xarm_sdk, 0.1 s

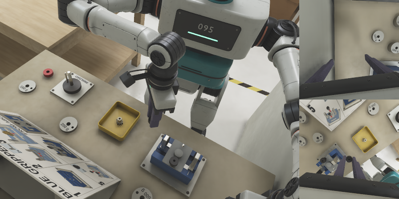R 437 -55 130, 0 1 -100, -85 -53 0, 25. L 626 241 99, 0 0 -100, 0 -100 0, 128. Camera 811 6 702, -60 -13 -79, -34 93 10
right.set_servo_cartesian([437.4, -55.4, 130.0, -179.8, 0.3, -58.0])
right.set_gripper_position(164)
left.set_servo_cartesian([625.7, 241.1, 98.8, -180.0, 0.1, 0.0])
left.set_gripper_position(850)

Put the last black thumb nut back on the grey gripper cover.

right.set_servo_cartesian([440.6, -32.2, 158.0, -179.8, 0.3, -33.5])
right.set_gripper_position(125)
left.set_servo_cartesian([625.7, 241.1, 98.9, -180.0, 0.1, 0.0])
